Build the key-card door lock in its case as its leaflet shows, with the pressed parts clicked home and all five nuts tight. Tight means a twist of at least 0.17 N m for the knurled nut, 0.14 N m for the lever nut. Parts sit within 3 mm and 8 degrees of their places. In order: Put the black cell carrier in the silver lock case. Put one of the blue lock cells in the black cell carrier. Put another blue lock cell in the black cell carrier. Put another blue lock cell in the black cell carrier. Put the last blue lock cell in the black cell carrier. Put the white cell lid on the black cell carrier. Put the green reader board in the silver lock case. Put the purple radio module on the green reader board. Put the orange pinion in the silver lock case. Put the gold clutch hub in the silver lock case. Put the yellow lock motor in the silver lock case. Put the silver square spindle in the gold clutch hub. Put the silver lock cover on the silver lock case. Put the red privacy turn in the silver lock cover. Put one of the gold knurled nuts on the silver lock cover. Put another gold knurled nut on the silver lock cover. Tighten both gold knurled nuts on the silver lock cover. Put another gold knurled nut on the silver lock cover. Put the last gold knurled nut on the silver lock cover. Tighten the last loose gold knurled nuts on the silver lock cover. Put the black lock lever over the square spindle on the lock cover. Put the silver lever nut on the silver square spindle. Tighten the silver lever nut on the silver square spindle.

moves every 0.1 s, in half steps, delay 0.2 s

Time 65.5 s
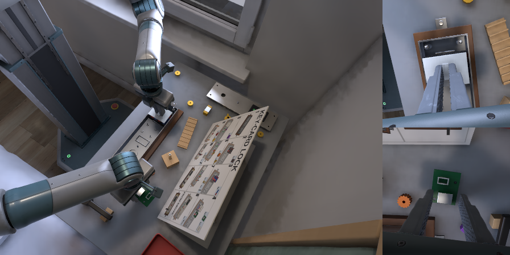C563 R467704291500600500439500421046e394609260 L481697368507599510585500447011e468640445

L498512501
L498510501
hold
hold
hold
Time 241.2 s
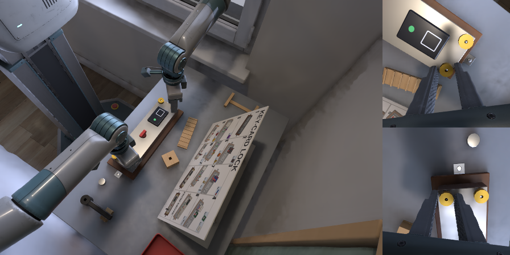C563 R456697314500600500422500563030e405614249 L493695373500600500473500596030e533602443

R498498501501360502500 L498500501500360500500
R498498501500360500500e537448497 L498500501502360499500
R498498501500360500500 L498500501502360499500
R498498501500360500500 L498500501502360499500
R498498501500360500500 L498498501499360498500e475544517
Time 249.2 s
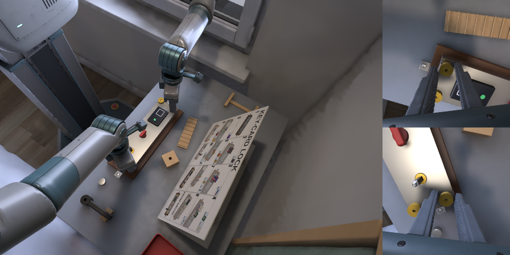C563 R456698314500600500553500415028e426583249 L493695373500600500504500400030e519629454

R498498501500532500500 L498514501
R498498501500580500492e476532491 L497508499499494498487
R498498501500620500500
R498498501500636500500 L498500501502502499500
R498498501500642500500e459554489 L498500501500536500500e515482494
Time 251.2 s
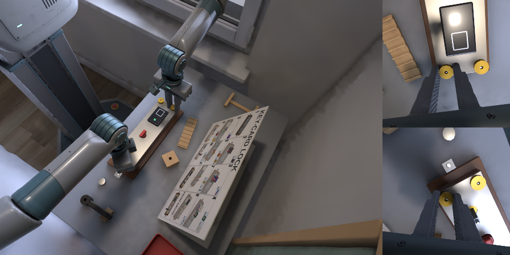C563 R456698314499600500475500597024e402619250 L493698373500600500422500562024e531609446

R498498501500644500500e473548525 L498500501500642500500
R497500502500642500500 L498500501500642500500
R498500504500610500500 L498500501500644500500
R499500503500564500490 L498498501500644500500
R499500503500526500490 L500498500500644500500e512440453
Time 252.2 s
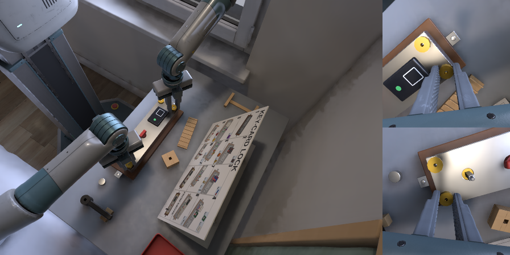C563 R456697314500600500584500554023e394633257 L493698373500600500591500542023e537586430

L498496501500502500504
L498496501500502500500
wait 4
L498494501
hold
hold
R499500503500542500500 L498494501500544500500
R499500503499586498500 L498494501500588500500
R499500503499618498500e478542529 L498494501500620500500
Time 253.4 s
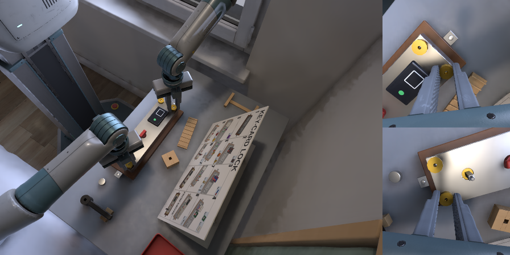C563 R456697314499600500584501554024e394633257 L493698373500600500593500537023e537585429

R499500503499622498500 L498494501500622500490
R500500500500588500490 L497496502500586500500
R500500500500546500500 L497496502500544500500
hold
hold
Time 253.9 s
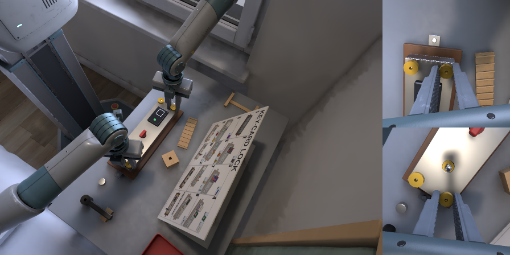C563 R456698314500600500599500486024e390640262 L493698373500600500594500466024e537576421

R498500501499504498504
hold
hold
hold
R498500501500500500514 L498496501500502500514
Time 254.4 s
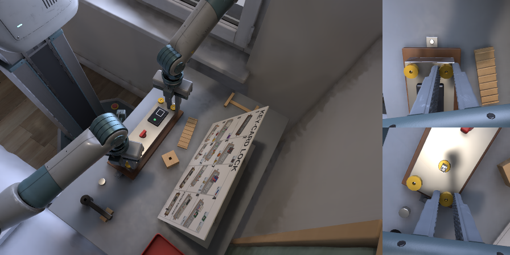C563 R456698314500600500598500480023e389641263 L493698373500600500592500461023e537575420

R498498501500500500505 L498496501500502500505
hold
hold
R500496500 L499496503
R500492500 L498490501
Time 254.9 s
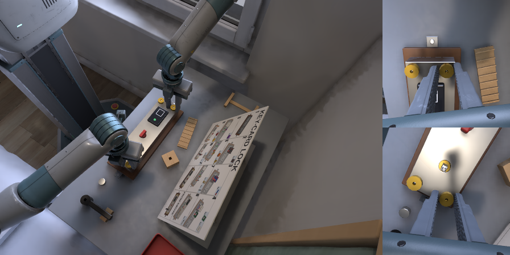C563 R456698314500600500598500480028e389641263 L493697373500600500592500460028e537575420

R496472498500498500500 L498476501
R489444493500490500500 L498456501
R465434472500466500507 L498452501
R431448446500430500500 L498466501
R399476420500402500512
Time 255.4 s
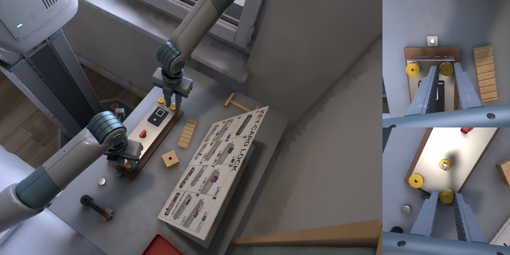C563 R456693313500600500598500481028e390640262 L493694373500600500592500460028e537572420

R385498408500386500500
R383516404500382500506
R384530406501382502500e363398444
R402544421501400502500e388416464
R431556446500432500500
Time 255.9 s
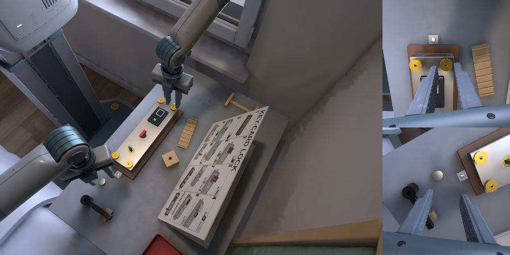C563 R436688297500600500588500548048e369622246 L493690372500600500592500460028e537569421

R463552473500462500500
R485532490
R496512498500494500504
R498500501
R499498503500500500497
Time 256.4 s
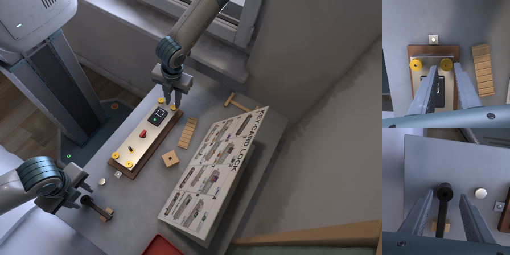C563 R422699285500600500554500584048e352612242 L493690372500600500592500460028e537569421

L498498504
R499498503
hold
hold
hold
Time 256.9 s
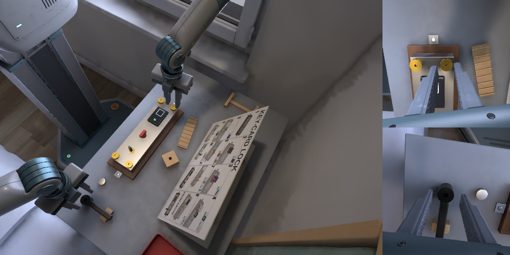C563 R422699285500600500554500584049e352612242 L493690373500600500592500460028e537569421

hold
L499502503
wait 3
R500516500500500500497
R500532500500498500507 L499498503
R498544501
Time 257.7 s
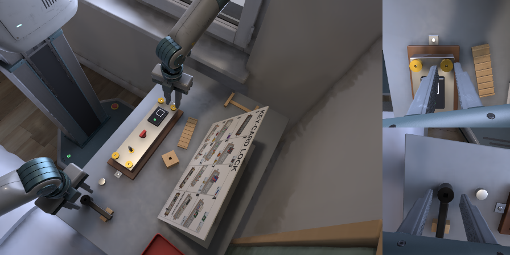C563 R422699285500600500554500584049e352612242 L493690373500600500592500460028e537569421

R499542503
R501532502
R499520503
hold
R498502501499500498478
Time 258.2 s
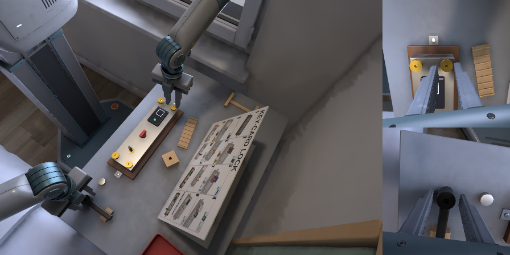C563 R422707285500600501553500585046e353615243 L493690373500600500592500460028e537569421

hold
hold
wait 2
R501498502500500500491
R501492502500498500500
R505468509500486500500
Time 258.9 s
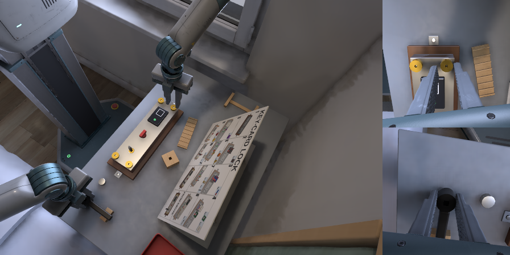C563 R422709285500600500553500585031e352616244 L493690373500600500592500460028e537569421

R513440518500466500500
R524428532498436501500
R535430547498410501500e566488486
R541436555500392500500e582490489
R545440557500384500500e587490490
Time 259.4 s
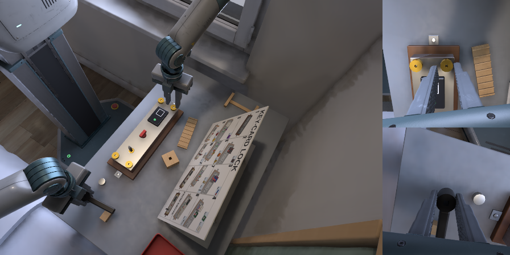C563 R424701287500600500537500593031e355614242 L493690373500600500592500460028e537569421

R545444557500382500500e592490495
R543446558500382500500e594488498
R543452558500384500500e598484500
R543458558501384502500
R544466555501384502500
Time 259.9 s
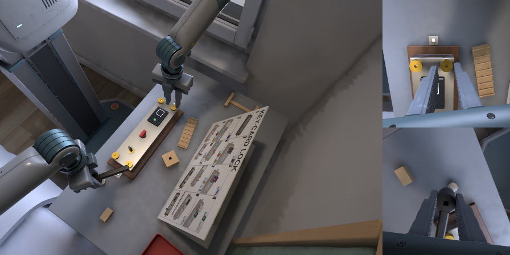C563 R434688299500600500453500588031e374612241 L493690373500600500592500460028e537569421

R545474557500382500500
R544482555500382500500
R542486556502382499500
R542490556502384499500e593476524
R543494558502384499500e592474527
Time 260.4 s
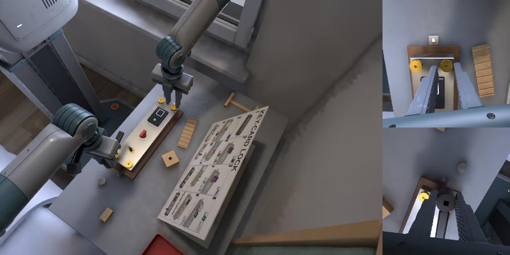C563 R444682311500600500402500519031e395609243 L493690373500600500592500460028e537569421

R543496558500386500500e593474531
R540500553500390500500e585476534
R533508543500408500500
R525516531502432499500
R514512520502462499500
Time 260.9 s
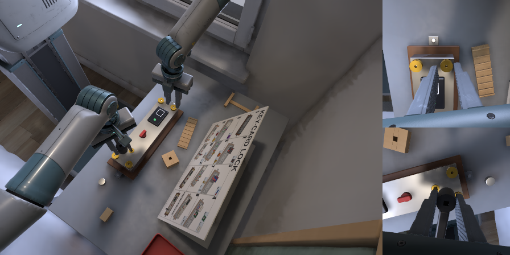C563 R454681323500600500423500437031e415604249 L493690373500600500592500460028e537569421

R505506509
hold
R498498501500498500500
hold
hold
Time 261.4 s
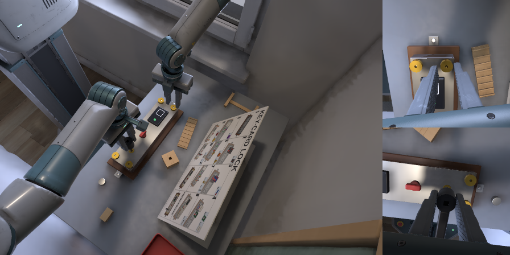C563 R457683327500600500446500416031e421603252 L493690373500600500592500460028e537569421

R496502500500496500500
R494506501500492500500
R494506501
R494506501
R497508502
R498514501
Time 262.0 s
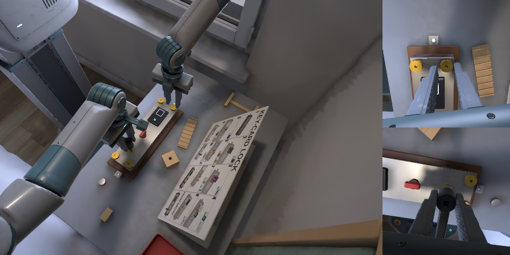C563 R457684327500600500449500414031e421603252 L493690373500600500592500460028e537569421

R498518501
R498520501
R498514501
hold
hold
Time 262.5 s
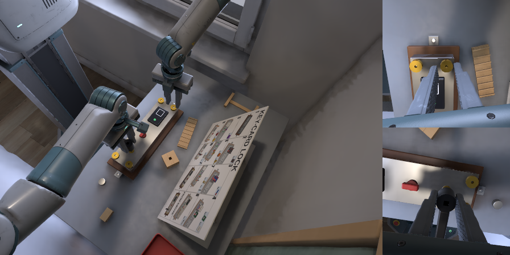C563 R456688328500600500449500414031e420605252 L493690373500600500592500460028e537569421

hold
R498512501
R498526501
R498536501
R498536501
R498526501
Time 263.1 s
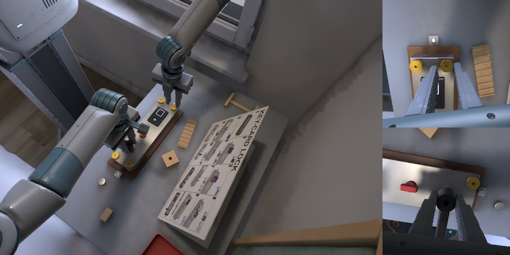C563 R456691328500600500449500414031e420607253 L493690373500600500592500460028e537569421

R498512501499500498515
R498502501500500500507
hold
R498496501
R500488500
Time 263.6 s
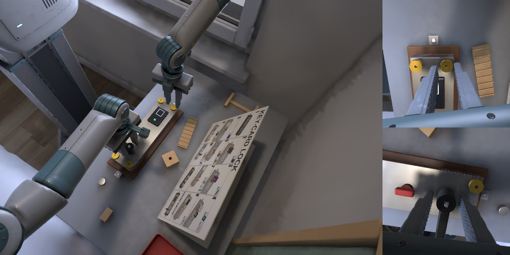C563 R456696328500600500449500414046e419610254 L493690373500600500592500460028e537569421

R497460499
R491432493499498498495
R466424466500490500500
R436440435500480500500
R412482410500474500500
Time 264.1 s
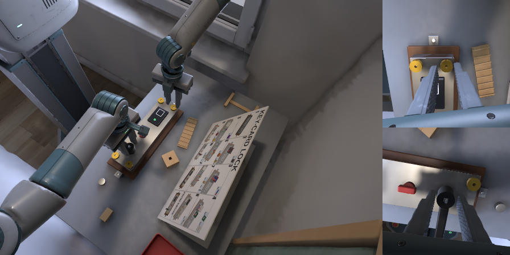C563 R456690327500600500449500414039e419607252 L493690373500600500592500460028e537569421

R403528402500472500500
R406570407498472501500e372492452
R417590419498476501505
R440592442498482501500
R465580467
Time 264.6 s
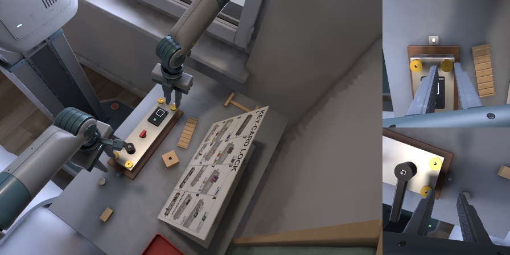C563 R439689310500600500466501406039e397599240 L493690373500600500592500460028e537569421

R485552486500496500497
hold
hold
hold
hold
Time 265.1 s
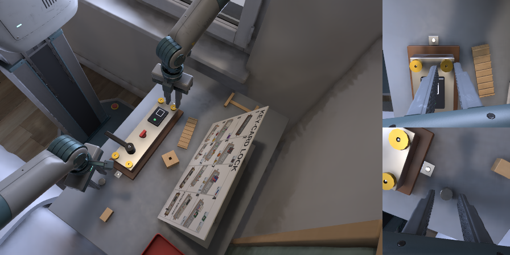C563 R432704301500600500473500404041e386603238 L493690373500600500592500460028e537569421

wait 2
R498522501500500500503
R498540501
R498542501500500500494
R501526502
hold
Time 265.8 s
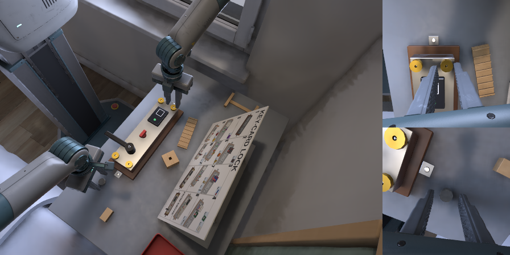C563 R431707302500600500473500404044e386605239 L493690373500600500592500460028e537569421

R498502501499500498478
R498498501
hold
hold
hold
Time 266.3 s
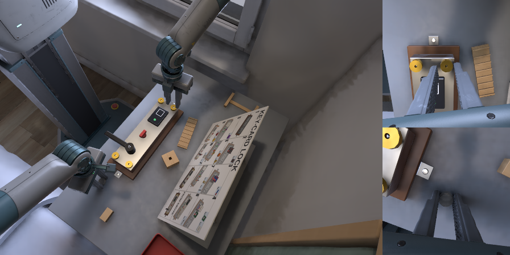C563 R431711302500600500473500404024e386607240 L493690373500600500592500460028e537569421

R500498500498500501490
R501492502498498501500
R505466509500492500500
R513434518500480500500
R531402537500454500500
R550388557501428502500e603432505
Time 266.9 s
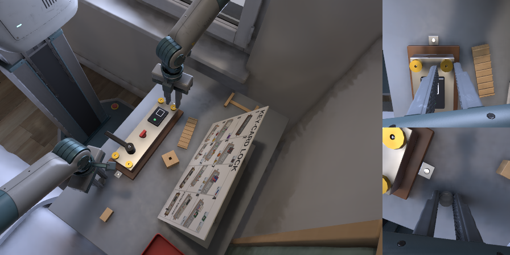C563 R432708302500600500476500403024e387606240 L493690373500600500592500460028e537569421

R567390574501406502500e637424519
R576404581498394501500
R579432586498388501500
R576464585500390500500
R563494572500410500500
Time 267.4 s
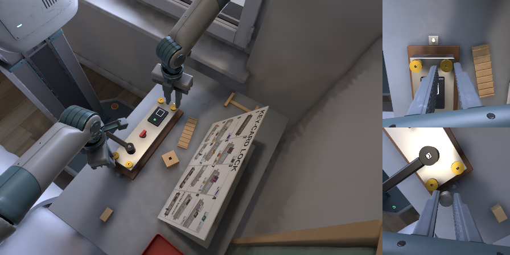C563 R445686315500600500536500407024e408593242 L493690373500600500592500460028e537569421

R545512552500434500500 L498498501
R524512530502462499500
hold
hold
R498500501
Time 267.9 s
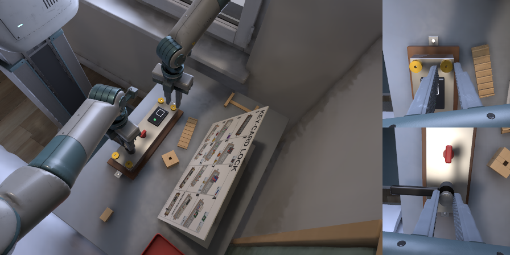C563 R456685328499600500580500440024e430587253 L493690373500600500592500460028e537569421

hold
hold
R498504501
R498510501
R498516501
R498518501
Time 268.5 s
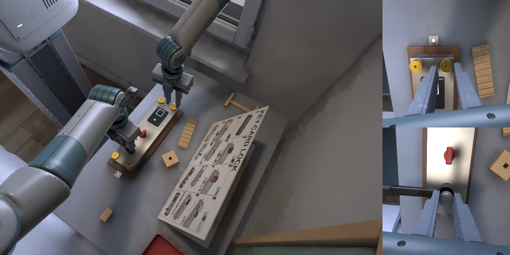C563 R456686328500600501580500440024e430587253 L493690373500600500592500460028e537569421

R498512501
hold
hold
R497502502 L498466501
R498504501500508500500 L498432501
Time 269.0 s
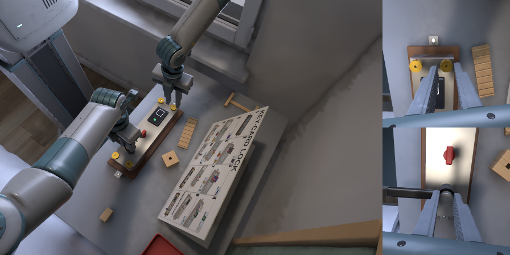C563 R456689328500600500580500440024e430590254 L493690373500600500592500460028e537569421

R498504501500550500500 L500396500
R498504501500596500500 L500388500
R498504501500630500500 L507416496
R498504501500644500500 L517458493
R498504501500648500500 L516488495
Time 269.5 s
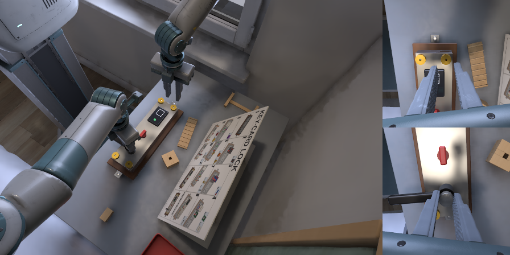C563 R456689328500600500563500422024e429593253 L493676373500600500592500460028e537556424

R498504501500648500500
R497504502500648500500e461560500
R497504502502648499500
R497504502502648499500
R497504502500648500500
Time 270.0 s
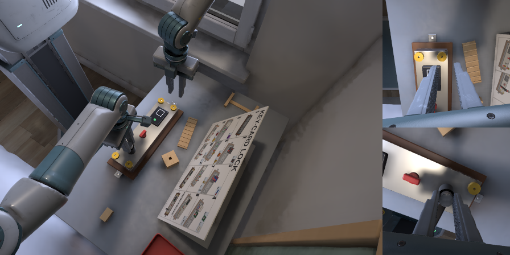C563 R456689328500600500460499408024e421606253 L496670372500600500592500460028e537551426

R498504501500648500500
R498504501500648500500
R498504501502650499500
R497504502502650499500
R497504502500648500500
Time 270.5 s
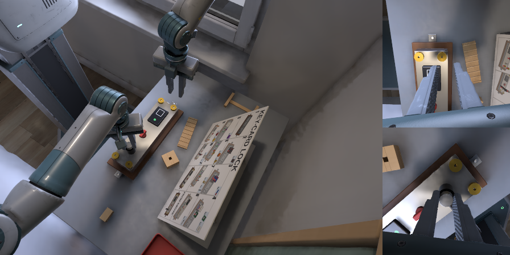C563 R456689328500600500400500495024e413619256 L496670372500600500592500460028e537551425

R497504502500648500500e468558528
R497504502500648500500
R497504502500648500500
R497504502500648500500
R497504502500648500500
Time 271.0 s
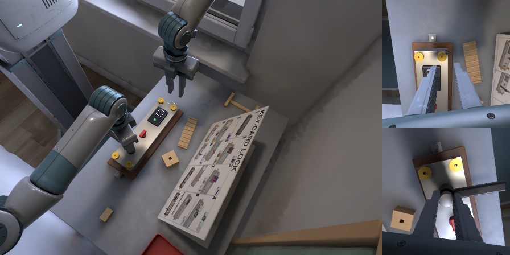C563 R456689328500600500452500588024e406632261 L496670372500600500592500460028e537551425

R497504502502648499500
R497504502502648499500
R498504504502646499500
R498504504501644502500e474552555
R499504503501644502500e485530534
